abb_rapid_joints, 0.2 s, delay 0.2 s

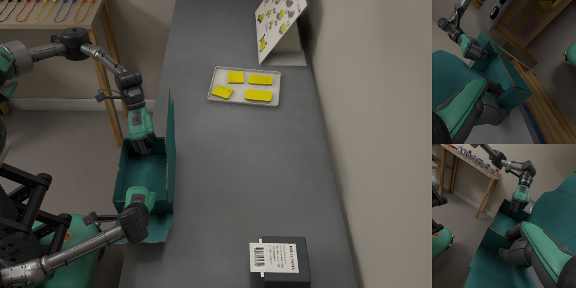R joints 79 43 -65 75 121 -80 -64, 534 -127 41, -15 23 -96, -2 97 23, 0, tips 14 44 123, 23 57 125, 7 55 126, -9 31 79, -19 32 68. L joints 85 51 -73 103 91 -63 -41, 528 112 38, 22 10 -97, -10 99 8, 9, tips 15 -37 123, 23 -62 124, 6 -61 123, -10 -43 54, -22 -42 50. Torso joints 199. Base. Camera 786 -731 973, -3 68 -73, 100 4 -1
T_ROB_R: MoveAbsJ [78.7,43.0,-65.0,75.2,121.2,-79.5,-63.8], vmax, fine, tool0;
T_ROB_R: g_MoveTo 0.0;
T_ROB_R: Set_thumb [14.2,44.2,123.3];
T_ROB_R: Set_index [23.2,56.6,125.4];
T_ROB_R: Set_middle [6.5,55.3,126.4];
T_ROB_R: Set_ring [-9.4,31.2,78.9];
T_ROB_R: Set_little [-18.6,32.3,68.3];
T_ROB_L: MoveAbsJ [84.5,50.8,-73.2,103.1,91.0,-63.4,-40.8], vmax, fine, tool0;
T_ROB_L: g_MoveTo 9.3;
T_ROB_L: Set_thumb [14.8,-37.3,123.3];
T_ROB_L: Set_index [23.0,-61.8,123.8];
T_ROB_L: Set_middle [5.9,-61.2,123.1];
T_ROB_L: Set_ring [-9.9,-43.5,54.0];
T_ROB_L: Set_little [-22.0,-42.2,50.2];
Set_torso [199.5];
Set_base [0.0,0.0,0.0];

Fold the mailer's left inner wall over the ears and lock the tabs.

T_ROB_R: MoveAbsJ [78.5,41.7,-65.7,73.1,121.1,-80.6,-64.0], vmax, fine, tool0;
T_ROB_R: g_MoveTo 0.5;
T_ROB_R: Set_thumb [19.0,70.9,109.8];
T_ROB_R: Set_index [20.7,42.4,120.4];
T_ROB_R: Set_middle [6.0,42.6,120.1];
T_ROB_R: Set_ring [-8.6,31.8,81.3];
T_ROB_R: Set_little [-18.3,32.3,68.3];
T_ROB_L: MoveAbsJ [83.5,50.0,-73.9,101.7,91.1,-62.9,-41.5], vmax, fine, tool0;
T_ROB_L: g_MoveTo 0.4;
T_ROB_L: Set_thumb [15.8,-47.1,120.3];
T_ROB_L: Set_index [22.8,-62.0,124.2];
T_ROB_L: Set_middle [5.9,-60.7,123.1];
T_ROB_L: Set_ring [-10.0,-43.5,55.4];
T_ROB_L: Set_little [-21.4,-41.7,50.7];
Set_torso [198.1];
Set_base [-0.1,0.1,0.0];
